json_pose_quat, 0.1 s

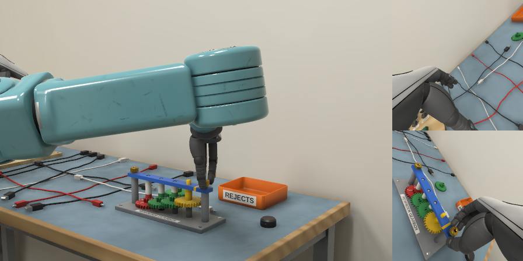R 530 -244 98, 0 0 -100, 91 42 0, 23, tips 15 28 124, 23 66 125, 6 66 125. L 459 292 206, 0 0 -100, -100 0 0, 96, tips 15 12 123, 21 -106 124, 4 -106 125. Base. Camera -269 -860 375, 77 61 -17, 62 -78 -1
{"right": {"position": [0.530, -0.244, 0.098], "rotation": [0.000, 0.537, 0.843, -0.001], "gripper": 0.023, "thumb": [0.015, 0.028, 0.124], "index": [0.023, 0.066, 0.125], "middle": [0.006, 0.066, 0.125]}, "left": {"position": [0.459, 0.292, 0.206], "rotation": [0.000, 0.708, -0.706, 0.000], "gripper": 0.096, "thumb": [0.015, 0.012, 0.123], "index": [0.021, -0.106, 0.124], "middle": [0.004, -0.106, 0.125]}, "base": [0.000, 0.000, 0.000]}

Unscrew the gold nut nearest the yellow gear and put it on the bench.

{"right": {"position": [0.532, -0.243, 0.098], "rotation": [-0.001, 0.704, 0.710, 0.002], "middle": [0.006, 0.067, 0.125]}, "left": {"position": [0.460, 0.292, 0.206]}}
